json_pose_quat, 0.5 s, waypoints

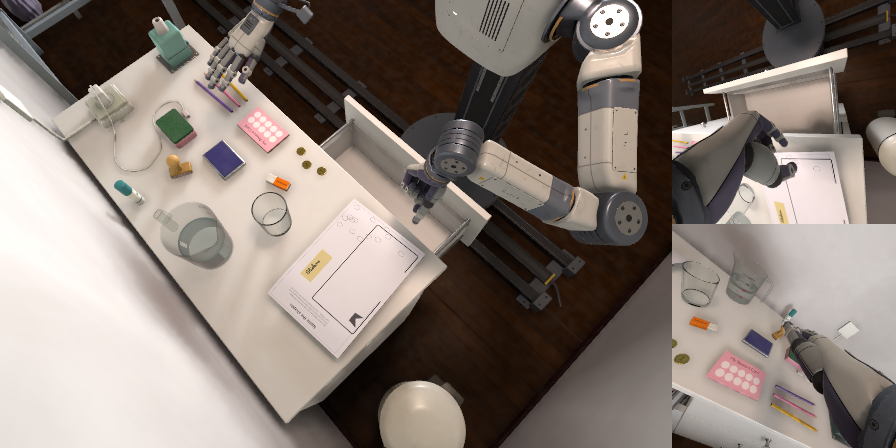R 535 -310 941, 21 0 -98, 98 0 21, 28, tips 56 104 74, 26 141 101, 5 154 102, -17 145 97, -40 122 85. L 496 193 896, 62 15 -77, 61 52 59, 15, tips 15 -26 124, 15 -68 125, 6 -44 74, -10 -40 66, -21 -39 60. Base. Camera 805 364 1714, -19 -31 -93, -74 67 -7
{"right": {"position": [0.535, -0.310, 0.941], "rotation": [0.072, 0.705, 0.702, 0.074], "gripper": 0.028, "thumb": [0.056, 0.104, 0.074], "index": [0.026, 0.141, 0.101], "middle": [0.005, 0.154, 0.102], "ring": [-0.017, 0.145, 0.097], "little": [-0.040, 0.122, 0.085]}, "left": {"position": [0.496, 0.193, 0.896], "rotation": [0.256, 0.434, 0.835, 0.223], "gripper": 0.015, "thumb": [0.015, -0.026, 0.124], "index": [0.015, -0.068, 0.125], "middle": [0.006, -0.044, 0.074], "ring": [-0.010, -0.040, 0.066], "little": [-0.021, -0.039, 0.060]}, "base": [0.000, 0.000, 0.000]}

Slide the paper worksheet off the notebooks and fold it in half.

{"right": {"position": [0.535, -0.310, 0.942], "rotation": [0.072, 0.705, 0.702, 0.075], "gripper": 0.029, "index": [0.026, 0.144, 0.097]}, "left": {"position": [0.508, 0.151, 0.887], "rotation": [0.268, 0.614, 0.680, 0.298], "thumb": [0.015, -0.025, 0.124], "index": [0.015, -0.069, 0.125]}}
